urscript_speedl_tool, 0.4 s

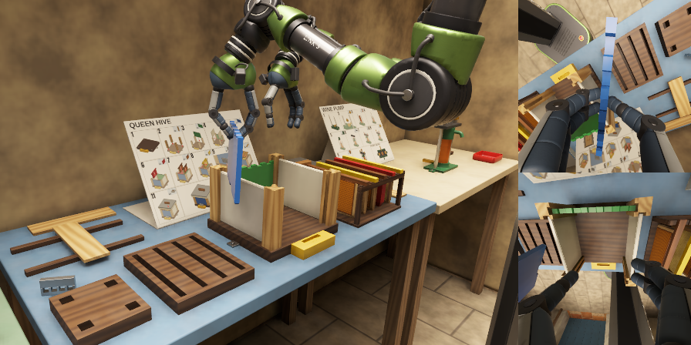R 66 169 1003, 3 98 -18, 69 12 72, 75, tips 0 -46 145, 12 45 147, -12 45 147. L -44 158 797, 5 100 -1, -99 5 -14, 4, tips 0 11 145, 12 -11 147, -12 -11 147. Base. Camera 455, 1 29 96, 100 -3 0

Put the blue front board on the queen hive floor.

speedl(in_tool([0.000, 0.000, 0.000, 0.00, 0.00, 0.00]), a=5) # right
rq_move(102) # right
set_thumb([0.000, 0.000, 0.000]) # right
set_index([0.000, 0.000, 0.000]) # right
set_middle([0.000, 0.000, 0.000]) # right
speedl(in_tool([-0.064, -0.131, -0.033, 0.00, 0.09, 0.69]), a=5) # left
rq_move(255) # left
set_thumb([0.000, 0.000, 0.000]) # left
set_index([0.000, 0.000, 0.000]) # left
set_middle([0.000, 0.000, 0.000]) # left
set_base([0.000, 0.000, 0.000])
